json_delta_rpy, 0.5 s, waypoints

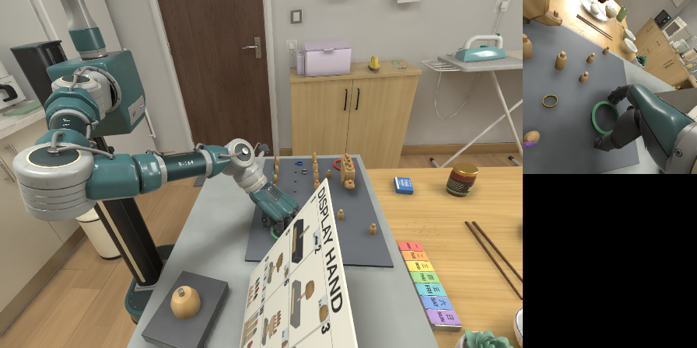R 534 -357 22, 1 -1 -100, 85 -53 1, 82, tips 15 -2 124, 24 95 125, 6 95 125, -10 40 66, -21 39 60. Base. Camera 498 -838 513, -1 83 -55, 100 -5 -9

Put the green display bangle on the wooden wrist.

{"arm": {"position": {"x": 0.0, "y": -0.1, "z": 0.2}, "grip": 0.72, "thumb": {"thumb_x": 0.1, "thumb_y": 7.9, "thumb_z": 0.0}, "index": {"index_x": 0.0, "index_y": -7.4, "index_z": 0.0}, "middle": {"middle_x": 0.0, "middle_y": -7.1, "middle_z": 0.1}, "ring": {"ring_x": -0.1, "ring_y": 0.0, "ring_z": -0.6}, "little": {"little_x": 0.2, "little_y": -0.1, "little_z": 0.0}}, "base": {"forward": -0.1, "left": -0.2, "turn_left": 0.0}}
